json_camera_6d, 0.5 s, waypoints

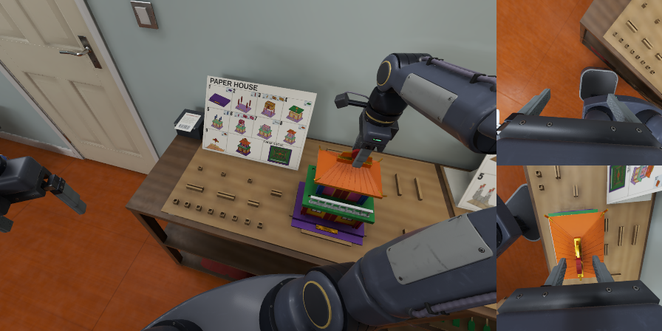R 286 -28 583, 0 63 77, 28 -74 61, 50. L -367 89 399, 0 63 78, 96 -22 18, 110. Base. Camera 728, 0 -63 -78
{"right": {"position": [0.286, -0.028, 0.583], "rotation": [-0.959, -0.221, 0.179, 0.284, -0.743, 0.606], "gripper": 0.050}, "left": {"position": [-0.367, 0.089, 0.399], "rotation": [-0.286, -0.743, 0.605, 0.958, -0.222, 0.181], "gripper": 0.110}, "base": [0.000, 0.000, 0.000]}

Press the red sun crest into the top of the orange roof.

{"right": {"position": [0.286, -0.045, 0.556], "rotation": [-0.959, -0.221, 0.179, 0.284, -0.743, 0.606], "gripper": 0.050}, "left": {"position": [-0.367, 0.089, 0.399], "rotation": [-0.286, -0.744, 0.604, 0.958, -0.222, 0.181], "gripper": 0.110}, "base": [0.000, 0.000, 0.000]}
